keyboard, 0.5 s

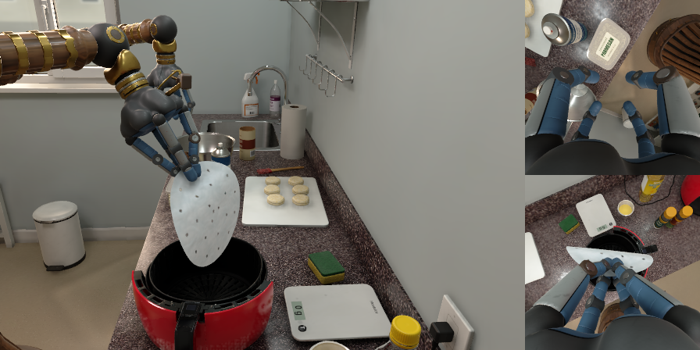R -143 313 738, 53 82 -20, -79 40 -46, 3, tips 0 -11 182, 10 0 183, -2 11 184, -13 0 185. L -305 366 1322, 0 100 0, -20 0 -98, 72, tips 0 46 179, 45 0 179, 0 -46 179, -46 0 179. Base. Camera 1567, 1 40 92, 100 -2 0

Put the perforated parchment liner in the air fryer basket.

R> d4 f82 w1 j1 x3
